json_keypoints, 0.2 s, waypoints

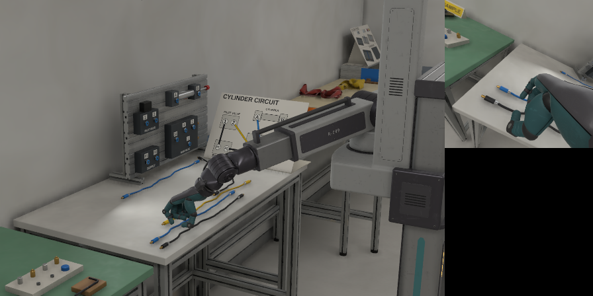R 483 538 42, 3 27 -96, 100 -7 1, 12, tips 18 27 104, 18 70 105, 6 36 86, -8 31 78, -18 33 70. Base. Camera -485 2124 809, 44 -86 -27, -89 -46 0
{"arm": {"points": [479.1, 504.8, 157.2, 466.9, 538.8, 41.6, 498.5, 536.6, 42.0], "thumb": [17.6, 26.6, 104.1], "index": [17.7, 70.2, 104.8], "middle": [6.0, 36.3, 86.3], "ring": [-8.4, 31.4, 78.4], "little": [-18.2, 32.7, 70.2]}, "base": [0.0, 0.0, 0.000]}

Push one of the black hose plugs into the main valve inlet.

{"arm": {"points": [473.2, 529.6, 150.6, 460.6, 564.3, 35.2, 492.9, 562.3, 35.6], "thumb": [17.6, 26.0, 104.1], "index": [17.5, 70.2, 104.7], "middle": [5.9, 36.1, 86.0], "ring": [-8.3, 31.3, 77.8], "little": [-17.9, 32.9, 70.5]}, "base": [-0.1, -0.7, 0.000]}
